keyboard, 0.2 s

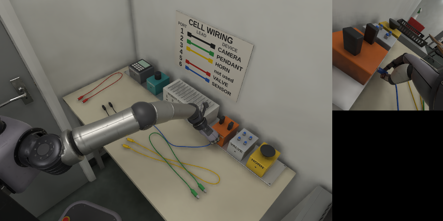R 213 854 623, 23 95 21, 66 0 -75, 0, tips 11 31 104, 13 51 105, 5 38 52, -9 36 47. Base. Camera 905, 0 72 69, 100 1 0

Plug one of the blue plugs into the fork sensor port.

> d2 w4 x1
